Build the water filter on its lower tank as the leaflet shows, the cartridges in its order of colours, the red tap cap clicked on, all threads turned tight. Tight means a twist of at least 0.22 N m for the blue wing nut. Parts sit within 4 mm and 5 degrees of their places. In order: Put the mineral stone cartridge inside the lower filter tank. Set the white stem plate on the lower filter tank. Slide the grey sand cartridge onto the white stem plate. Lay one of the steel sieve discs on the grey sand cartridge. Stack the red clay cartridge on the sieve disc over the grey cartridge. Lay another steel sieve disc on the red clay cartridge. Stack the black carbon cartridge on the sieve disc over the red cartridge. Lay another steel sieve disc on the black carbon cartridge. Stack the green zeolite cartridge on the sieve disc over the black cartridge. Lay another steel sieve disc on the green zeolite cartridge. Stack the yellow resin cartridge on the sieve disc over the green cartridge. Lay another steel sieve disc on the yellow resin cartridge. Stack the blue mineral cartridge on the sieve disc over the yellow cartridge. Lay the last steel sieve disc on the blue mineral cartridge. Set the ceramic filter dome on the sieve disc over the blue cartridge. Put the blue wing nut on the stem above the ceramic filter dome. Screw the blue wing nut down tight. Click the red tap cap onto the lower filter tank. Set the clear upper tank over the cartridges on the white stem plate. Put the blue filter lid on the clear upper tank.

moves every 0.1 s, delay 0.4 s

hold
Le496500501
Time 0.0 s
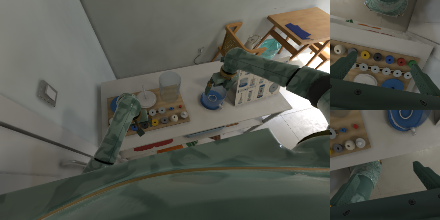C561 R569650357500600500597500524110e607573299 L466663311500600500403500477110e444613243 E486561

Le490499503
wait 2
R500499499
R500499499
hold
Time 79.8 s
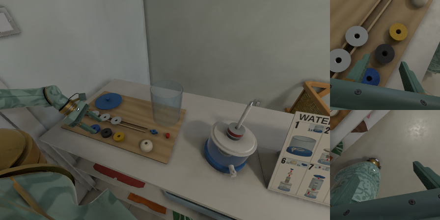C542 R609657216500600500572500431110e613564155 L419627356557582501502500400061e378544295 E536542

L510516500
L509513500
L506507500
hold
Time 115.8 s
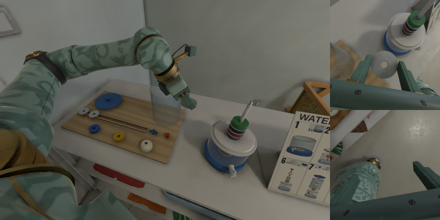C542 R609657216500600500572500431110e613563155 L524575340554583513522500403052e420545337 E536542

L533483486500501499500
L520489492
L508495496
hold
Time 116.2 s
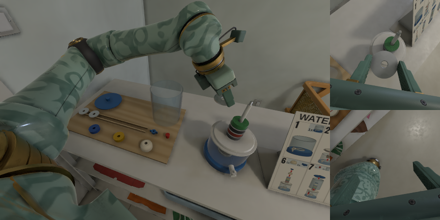C542 R609657216500600500572500431110e613563155 L547564331554583512521501402052e447539342 E536542

hold
hold
hold
hold
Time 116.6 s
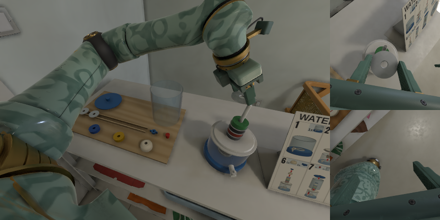C542 R609657216500600500572500431110e613563155 L555560328555583512520500402052e458535341 E536542

L499499500
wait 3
L511500502
L521501505
L524502505
L521502505
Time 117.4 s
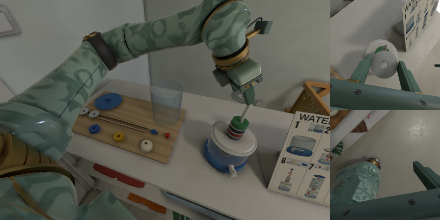C542 R609657216500600500572500431110e613563155 L554560328555583512520500402052e458535341 E536542

L514504503
L507508501
L502511500
L500512500
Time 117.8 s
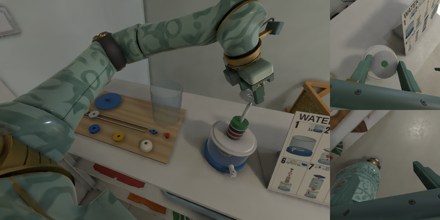C542 R609657216500600500572500431110e613563155 L562561330555583511520500402052e464535340 E536542

L499514500
L499516500
L500521500
L500528500
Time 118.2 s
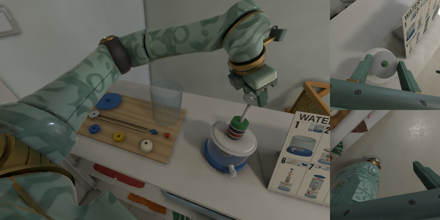C542 R609657216500600500572500431110e613563155 L566565330555583512520500402052e468537340 E536542

L499532500
L499534500
L499526499
L499517499
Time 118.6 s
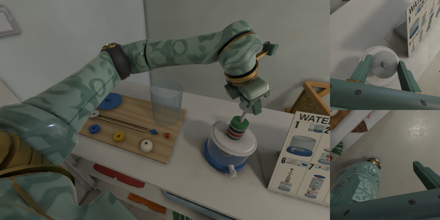C542 R609657216500600500572500431110e613563155 L566573331555583512520500402052e467542340 E536542

L499507500
L500502500
hold
hold
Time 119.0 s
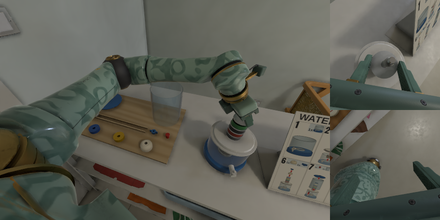C542 R609657216500600500572500431110e613563155 L565586331555583512520500402052e466549341 E536542

L499499500500501500510
L499499500500501500509
hold
hold
L498498499
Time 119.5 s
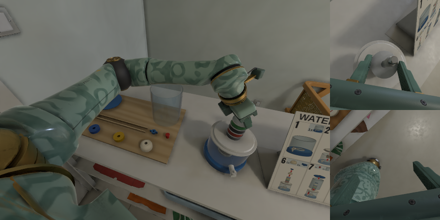C542 R609657216500600500572500431110e613563155 L566587331555583512520500402052e466551341 E536542

L488486498
L476476499
L461484505
L450499512
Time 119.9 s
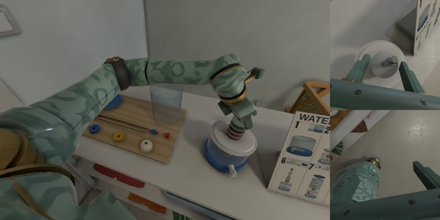C542 R609657216500600500572500431110e613563155 L565587331555583511519500402061e465550341 E536542

L445513518
L443520521
L443524521
L443524520
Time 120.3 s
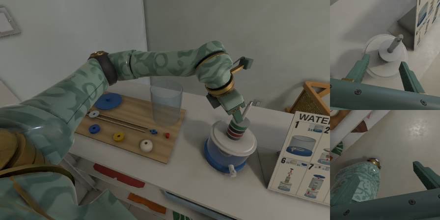C542 R609657216500600500572500431110e613563155 L553581332556582512520501402061e456547342 E536542

L444523518499501500500
L442524517
L441524515
L442524512
